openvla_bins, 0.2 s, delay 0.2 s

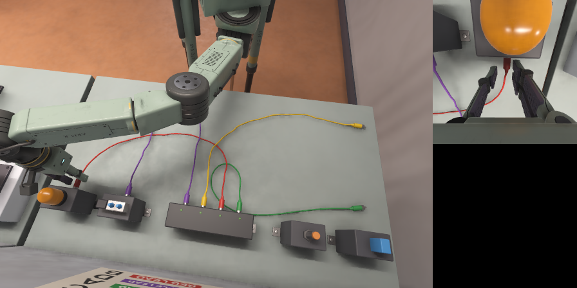R -401 92 616, 0 45 89, -99 -9 5, 30. Base. Camera 677, -1 -38 -93

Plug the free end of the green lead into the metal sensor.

163 120 122 128 121 110 64 128 128 128
